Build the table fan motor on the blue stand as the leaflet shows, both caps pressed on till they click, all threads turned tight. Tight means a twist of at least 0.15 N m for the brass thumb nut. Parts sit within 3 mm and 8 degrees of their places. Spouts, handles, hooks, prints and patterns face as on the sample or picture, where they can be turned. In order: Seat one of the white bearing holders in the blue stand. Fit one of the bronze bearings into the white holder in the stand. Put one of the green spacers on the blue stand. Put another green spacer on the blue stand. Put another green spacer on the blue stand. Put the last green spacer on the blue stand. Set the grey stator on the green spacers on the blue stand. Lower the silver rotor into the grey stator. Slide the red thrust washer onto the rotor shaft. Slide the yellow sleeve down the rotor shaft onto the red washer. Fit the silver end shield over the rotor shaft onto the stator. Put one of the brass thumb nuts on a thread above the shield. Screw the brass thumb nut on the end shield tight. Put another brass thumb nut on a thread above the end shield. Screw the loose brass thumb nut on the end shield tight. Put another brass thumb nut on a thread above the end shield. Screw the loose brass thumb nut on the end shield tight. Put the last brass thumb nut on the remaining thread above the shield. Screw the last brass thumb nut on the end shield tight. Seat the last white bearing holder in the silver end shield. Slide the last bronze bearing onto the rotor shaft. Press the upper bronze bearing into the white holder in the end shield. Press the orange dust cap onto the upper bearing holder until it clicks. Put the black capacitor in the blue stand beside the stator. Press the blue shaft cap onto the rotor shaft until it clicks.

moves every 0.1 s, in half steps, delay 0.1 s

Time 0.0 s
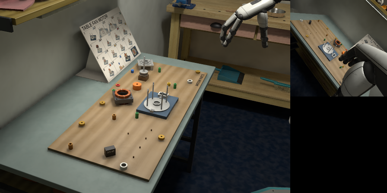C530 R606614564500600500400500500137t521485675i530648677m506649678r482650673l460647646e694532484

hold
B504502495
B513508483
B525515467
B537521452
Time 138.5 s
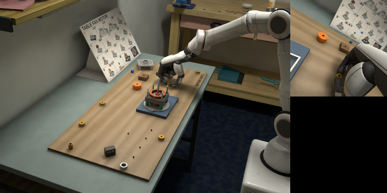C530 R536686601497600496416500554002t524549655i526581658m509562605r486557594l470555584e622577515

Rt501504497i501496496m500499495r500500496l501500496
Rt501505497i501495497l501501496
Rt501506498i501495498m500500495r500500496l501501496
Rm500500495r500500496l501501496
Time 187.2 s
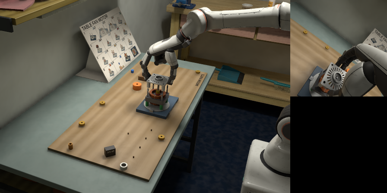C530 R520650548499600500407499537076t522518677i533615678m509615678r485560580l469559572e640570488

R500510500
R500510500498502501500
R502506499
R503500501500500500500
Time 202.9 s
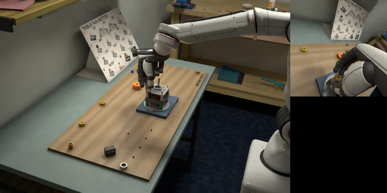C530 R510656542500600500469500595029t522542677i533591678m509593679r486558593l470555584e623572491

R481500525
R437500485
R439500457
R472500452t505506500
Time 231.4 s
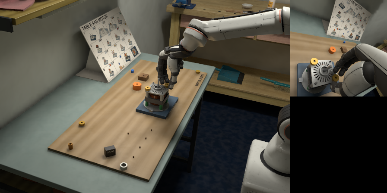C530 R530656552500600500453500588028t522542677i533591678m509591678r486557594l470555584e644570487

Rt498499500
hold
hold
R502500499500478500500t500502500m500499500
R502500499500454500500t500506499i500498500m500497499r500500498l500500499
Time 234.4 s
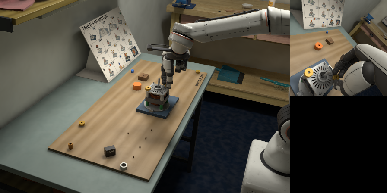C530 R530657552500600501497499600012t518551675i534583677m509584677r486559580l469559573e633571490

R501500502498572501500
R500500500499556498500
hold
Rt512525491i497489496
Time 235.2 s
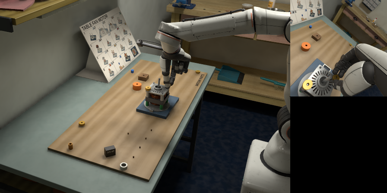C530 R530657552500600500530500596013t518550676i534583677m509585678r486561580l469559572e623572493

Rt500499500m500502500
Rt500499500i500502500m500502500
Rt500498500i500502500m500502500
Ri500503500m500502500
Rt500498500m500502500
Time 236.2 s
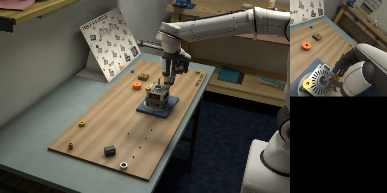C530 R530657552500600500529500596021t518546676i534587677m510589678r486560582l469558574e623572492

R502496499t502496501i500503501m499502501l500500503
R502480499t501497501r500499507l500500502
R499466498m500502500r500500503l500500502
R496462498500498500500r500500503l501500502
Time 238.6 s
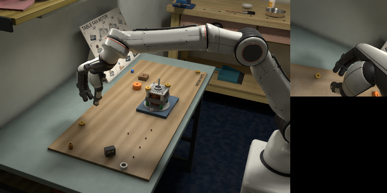C530 R454658514501600501429500570028t521542677i534590678m509591678r486557594l469556585e584590490

R476520490498488504500
R480524492499492503500
R484526494499494503500
R491518494499496503500
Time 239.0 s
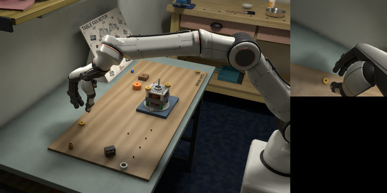C530 R447664510499600501422499563028t521542677i534590678m509591678r486557594l469556585e580594490

hold
hold
hold
hold
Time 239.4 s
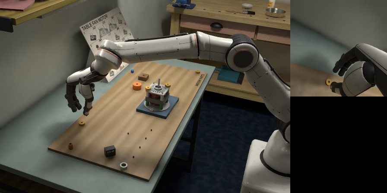C530 R446666509498600501421498561028t521542677i534590678m509591678r486557594l469556585e579595490

hold
R502496503
hold
R504498502
hold
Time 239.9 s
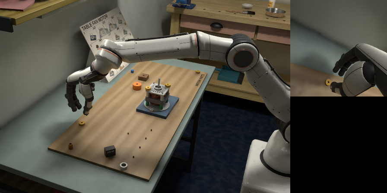C530 R446666510498600501421498561028t521542677i534590678m509591678r486557594l469556585e580595490

hold
hold
R503514501
R503532501
R503550501
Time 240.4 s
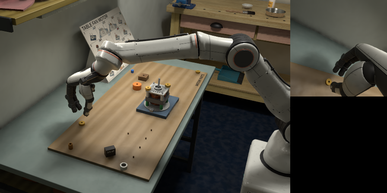C530 R446668510498600501421498561028t521542677i534590678m509591678r486557594l469556585e580595490

R501554502t500503500i500496500m500497500
R503548501t500506500i500494500m500495500
R503532501i499493500
R503514501t500505500i499493500m500495500
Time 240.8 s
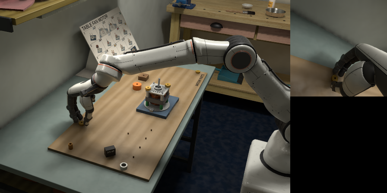C530 R446679510498600501421498561020t521545677i534586679m509588678r486557594l469556585e578596490

Rt500505500i500493500m500495500
Rt501500500i500499499m500499500
Rt501505498i499497498m499499499r500500499l501500499
Rt502510497i499495498m499497498r500500496l501500496
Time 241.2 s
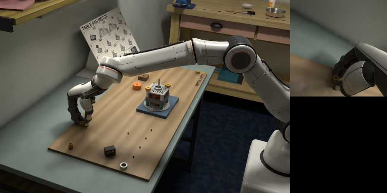C530 R446680510498600501421498561016t521546677i534582679m509585678r486557594l469556585e578596490

Rt502514496i499493498m499495498
Rm500495498r500500496l501501496
Ri498492498m500495498r500500496l501501496
Rr500500496
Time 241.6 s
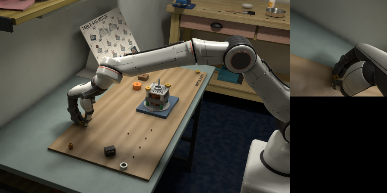C530 R446680510498600501421498561013t521549676i534582678m509584677r486557589l470557580e578596490

Rr500501496l500501497
Rr500501496l500501497
hold
R504498502r499501496l500501497
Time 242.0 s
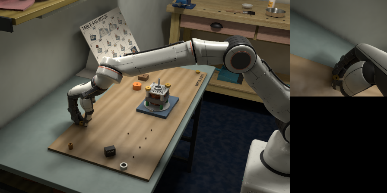C530 R446680510498600501421498561013t521549676i534582679m509584677r486558584l470558576e578596490

R507486503500498500500
R509474503
R513466505500496500500r500502498l500501498
R523466509500492500500
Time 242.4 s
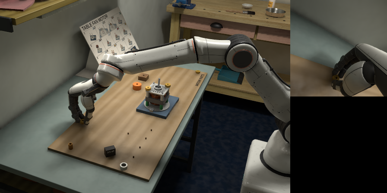C530 R447677510498600501420498560013t521549676i534582679m509584677r486558581l469559573e579595490

R546462517500484500500
R567458524500476500500r499502499
R585456532498470501500
R595460532497468499500
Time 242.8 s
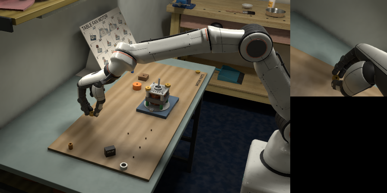C530 R458669514498600501413497549013t521549676i534582679m509584677r486561580l469560572e589587492

R601462535499466498500
R601466535499466498500
R601468537499464498500
R604470538499464498500
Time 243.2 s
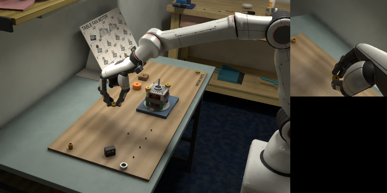C530 R481661522497600501402497522013t521549676i534582679m509584677r485561579l469560572e614575495

R604472538498464497500
R603472536498464497500
R601474535498464497500
R601476535498464497500
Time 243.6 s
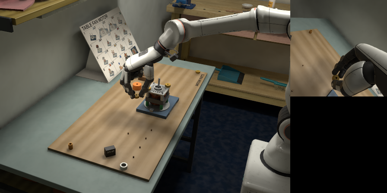C530 R503656530497600501400497495013t521549676i534582679m509584677r485561579l469560572e629571493

R596478534498466497500
R586480530498470497500
R565486524498478497500
R545492515498484497500
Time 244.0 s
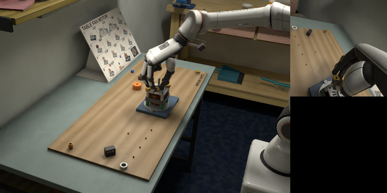C530 R521652536496600500404496474013t521549676i534582679m509584677r485561579l469560572e636570491

R525496507
hold
hold
hold
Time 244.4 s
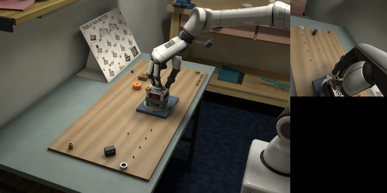C530 R524651537497600499405497470013t521549676i534582679m509584677r485561579l469560572e637570491

hold
hold
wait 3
R501508502499500498500
R501516502496500498500i498492497
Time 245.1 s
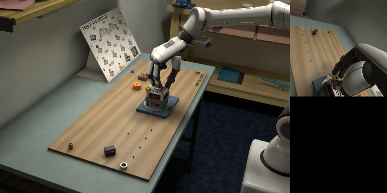C530 R524652537498600499405498470013t521549676i534582679m509584677r485561579l469560572e636570491

R501518502
R503512501
hold
hold
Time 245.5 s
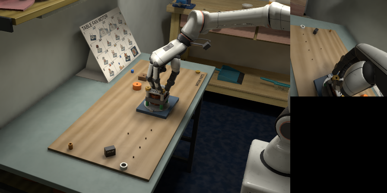C530 R524655538499600497405498470013t520548676i533582678m509584677r485561579l469560572e635570492

R500500500
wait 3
Rt501506498i499496498m500498499
R502502499t500501500i500499500m500499500
Rt500499500i500501500m500501500
Rt500499500i500502500m500502500
Rt500498500i500502500m500503500
Rt500497500i500503500m500503500
Rt501494500i500510500m500508501r500497504l501498505
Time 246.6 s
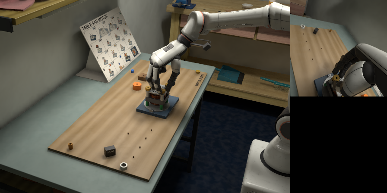C530 R524655537499600497405498470018t520546677i533584678m509586677r485561579l469560572e635570492

Rt501496500i500508500r501496505l500498504
R501498502t501498500i500505500m500503500r500497510l501497508
Rr500499507l500499505
Rr500499505l500500504
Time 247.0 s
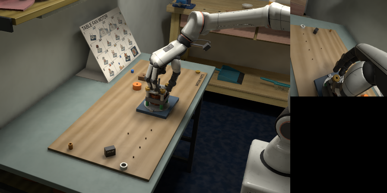C530 R524656538499600497405498470030t521541677i533592678m509592678r486557589l469557580e635570492

Ri500499500r500500503l500500502
Rr500500503l501500502
Rr500500503l501500502
R498498501l501500502
R481500515502500499500l500499502
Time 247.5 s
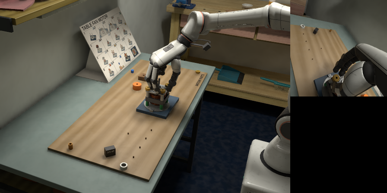C530 R524656538499600497405498470029t521541677i533591678m509592678r486557592l469557582e635570492

R469500521506500498500r500500501
R488502482l501499501
R519498436
R544498436t503503500
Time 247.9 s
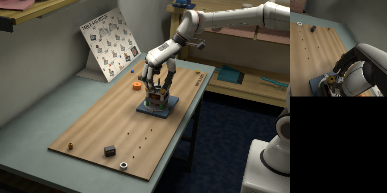C530 R520656539500600500405500470030t518539677i533591678m509590677r486557594l469556584e632571494

R552498469t507508499
R529500524t502503500
R494500558t500501500
R460502559t499499500
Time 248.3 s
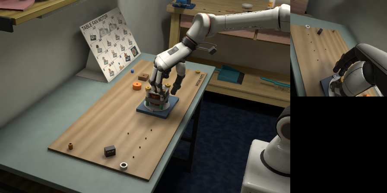C530 R528655533499600500405499470028t522543677i533591678m509593678r486557594l470556584e640570488

R449502535m500495499
R474500479
R515498434
R545496435t503503500m500502501
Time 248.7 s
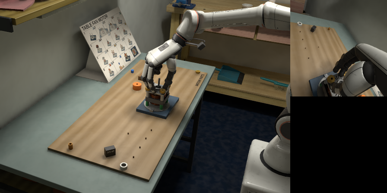C530 R521656537500600500405500470033t515536677i534591678m509590677r486557594l470556584e635570492

R552498469t506507499
R529498524t502502500
R494500558t501500500
R459502560t500499500
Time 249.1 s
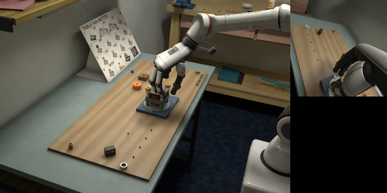C530 R528655533499600500405499470028t522542677i534591678m509593679r486557594l470556584e640570488

R449502535m499495498
R475500478
R515498434
R544498436t503504500
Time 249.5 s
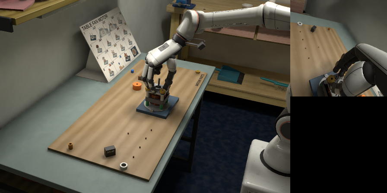C530 R521656537500600500405500470034t517536677i534591678m509590677r486557594l470556584e635570492

R553498471t505507500m500501501
R529498524t501502500
R494498558
R459502560t499499500
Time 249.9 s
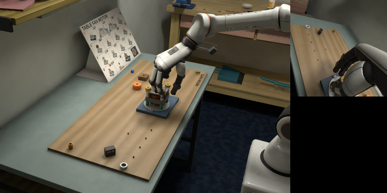C530 R528655533499600500405499470028t522542677i534591678m509593678r486557594l470556584e640570488

R449502535m500495499
R475500478
R515498434
R544498436t504504499
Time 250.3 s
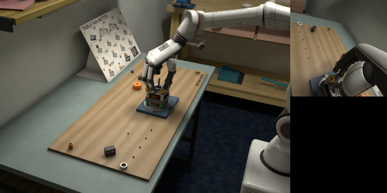C530 R520656539500600500405500470031t518538677i534591678m509590678r486557594l470556584e632571494

R553498471t506507499m500501500
R530498526t501502500
R492498559
R459502560
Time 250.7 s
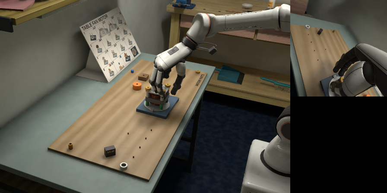C530 R528655533499600500405499470028t522542677i534591678m510593679r486557594l470556584e640570488

R449504535m499495499
R475500478
R512498433
R545498435t503503499m500502500
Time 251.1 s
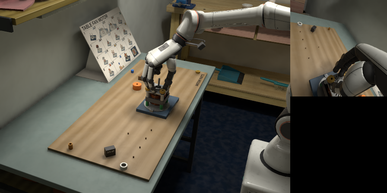C530 R521656537500600500405500470033t516537678i534591678m509590678r486557594l470556584e635570492

R553498471t506507499
R530498526t501502500
R492500559t500499500
R459502560t499499500
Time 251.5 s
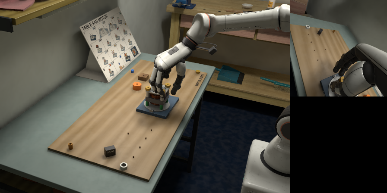C530 R528655533499600500405499470028t522543677i534591678m509592678r486557594l470556584e640570488

R449504535m499495499
R475500478
R514498432
R545496435m500502501
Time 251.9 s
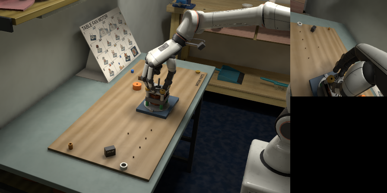C530 R520656539500600500405500470030t518539677i534591678m509589677r486557594l470556584e632571494

R553498471t506507499
R528498527t502502499
R494500558t500501500
R460502559
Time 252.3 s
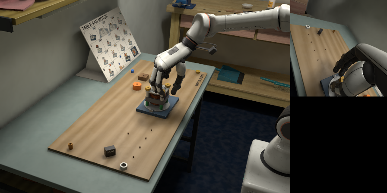C530 R528655534499600500405499470029t522543676i534591678m509595679r486557594l470556584e638570490

R449504535t499499500m500495498
R474500479
R514498435
R545496435t503503500m500502501
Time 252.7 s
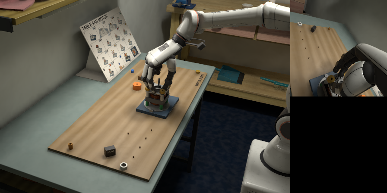C530 R520656539500600500405500470030t518539677i534591678m509589677r486557594l470556584e632571494

R553498471t505507500
R530498526t501502500
R495500557
R479502544
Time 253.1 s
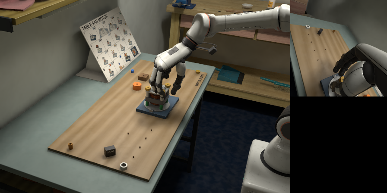C530 R528655533499600500405499470028t522543677i534591678m509593678r486557594l470556584e640570488

R481506515m499495499
hold
R499498498
hold
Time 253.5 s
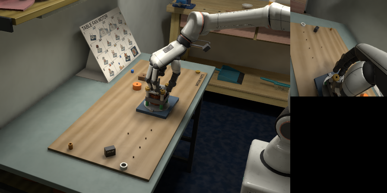C530 R524656538500600500405500470027t521542677i534591678m509591678r486557594l470556584e635570492

hold
R480498516
R465496524
R484498484
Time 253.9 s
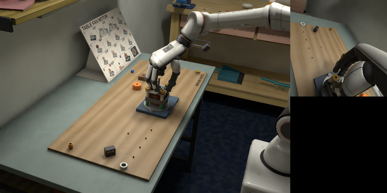C530 R523656539499600500405500470027t521542677i534591678m509591678r486557594l470556584e634571493

R517498437m500502500
R544498436
R553500468t505505499
R527500522t501501500
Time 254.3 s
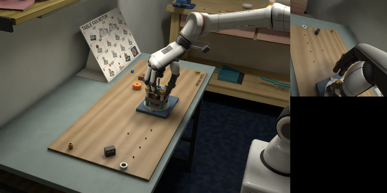C530 R524656532500600500405500470029t520541677i534591678m509591678r486557594l470556584e638570490

R492500559
R460502562m500499500
R450504537
R475500478
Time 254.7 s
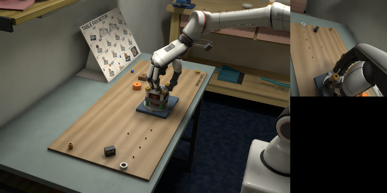C530 R524655540499600500405499470029t521542677i534591678m509592678r486557594l470556584e634571493

R515498434
R545498435
R552500469t506505499
R527498522t501501500
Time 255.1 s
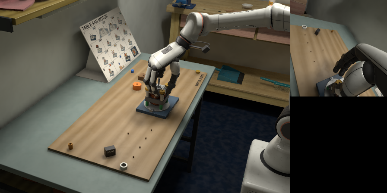C530 R524656532500600500405500470029t520541677i534591678m509591678r486557594l470556584e638570490

R494498558
R461502560
R450504537
R475500481
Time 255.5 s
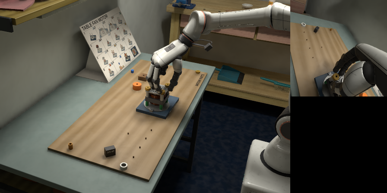C530 R524655539499600500405499470029t522541677i534591678m509592678r486557594l470556584e634571493

R514498435
R544498436
R552500467t506505499
R527498522
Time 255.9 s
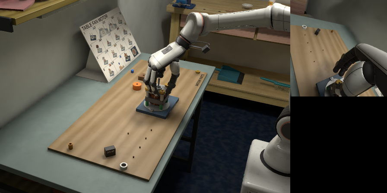C530 R524656532500600500405500470029t520540677i534591678m509591678r486557594l470556584e638570490

R495498557t500501500
R479504544
R481506518t499500500
R490504500
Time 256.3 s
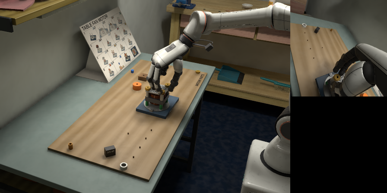C530 R525655538499600500405499470028t522542677i534591678m509592678r486557594l470556584e636570491

hold
R502498499
hold
R502498499500498500500t500502500i500498499m500498500
